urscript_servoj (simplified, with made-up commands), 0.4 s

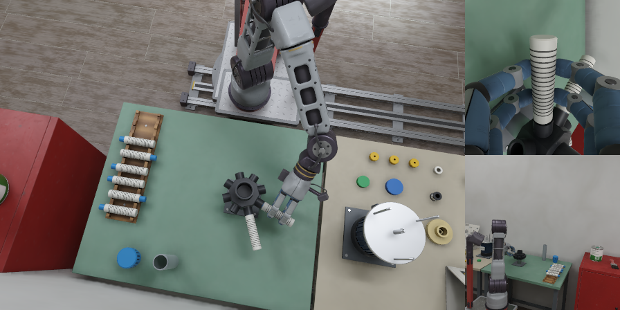R joints -33 5 120 -62 43 97, 818 152 845, 68 -28 -68, 64 -23 73, 17, tips 18 -15 146, 18 18 145, -18 17 145, -18 -16 145. Torso joints 99. Base. Camera 963 46 1804, -30 -5 -95, -17 99 0
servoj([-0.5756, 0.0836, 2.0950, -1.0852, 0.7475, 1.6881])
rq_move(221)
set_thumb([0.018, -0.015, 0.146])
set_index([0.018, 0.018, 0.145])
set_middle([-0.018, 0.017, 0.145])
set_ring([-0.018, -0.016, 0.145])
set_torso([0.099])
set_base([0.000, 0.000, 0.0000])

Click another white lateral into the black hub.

servoj([-0.5566, 0.0604, 2.1207, -1.0894, 0.7363, 1.6808])
rq_move(250)
set_thumb([0.018, 0.016, 0.128])
set_index([0.018, -0.025, 0.118])
set_middle([-0.018, -0.025, 0.118])
set_ring([-0.018, 0.025, 0.119])
set_base([0.000, 0.000, 0.0013])
